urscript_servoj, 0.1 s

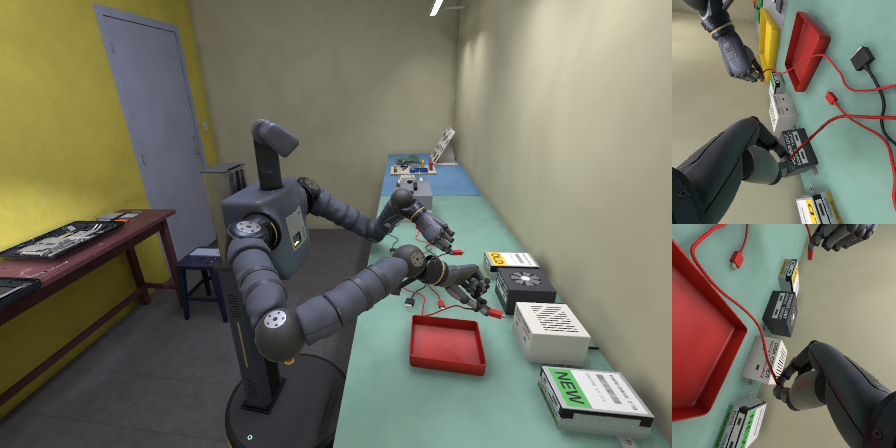R joints 73 54 -67 105 51 -48 -29, 663 -224 137, 73 -30 -61, 37 93 -1, 0, tips 15 37 125, 16 54 126, 6 44 67, -10 41 60, -21 40 54. L joints 50 20 -36 113 34 -82 -36, 599 65 138, 69 19 -70, -28 96 -1, 0, tips 15 -38 125, 16 -53 126, 6 -45 63, -10 -43 57, -22 -41 52. Torso joints 586. Base. Camera 524 -932 627, -26 89 -37, 97 25 -6
servoj([1.2779, 0.9409, -1.1752, 1.8302, 0.8947, -0.8411, -0.5101]) # right
rq_move(255) # right
set_thumb([0.015, 0.037, 0.125]) # right
set_index([0.016, 0.054, 0.126]) # right
set_middle([0.006, 0.044, 0.067]) # right
set_ring([-0.010, 0.041, 0.060]) # right
set_little([-0.021, 0.040, 0.054]) # right
servoj([0.8768, 0.3548, -0.6302, 1.9731, 0.5921, -1.4274, -0.6358]) # left
rq_move(255) # left
set_thumb([0.015, -0.038, 0.125]) # left
set_index([0.016, -0.053, 0.126]) # left
set_middle([0.006, -0.045, 0.063]) # left
set_ring([-0.010, -0.043, 0.057]) # left
set_little([-0.022, -0.041, 0.052]) # left
set_torso([0.586])
set_base([0.000, 0.000, 0.0000])

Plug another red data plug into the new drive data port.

servoj([1.2836, 1.0264, -1.1939, 1.7559, 1.1824, -0.6993, -0.8280]) # right
rq_move(254) # right
set_thumb([0.015, 0.043, 0.123]) # right
set_index([0.017, 0.049, 0.124]) # right
set_middle([0.006, 0.044, 0.066]) # right
set_ring([-0.010, 0.042, 0.059]) # right
servoj([0.9071, 0.2530, -0.7063, 1.8448, 0.5304, -1.3378, -0.6680]) # left
set_thumb([0.016, -0.049, 0.121]) # left
set_index([0.018, -0.042, 0.122]) # left
set_ring([-0.010, -0.042, 0.057]) # left
set_little([-0.021, -0.041, 0.052]) # left
set_base([0.000, 0.000, 0.0004])
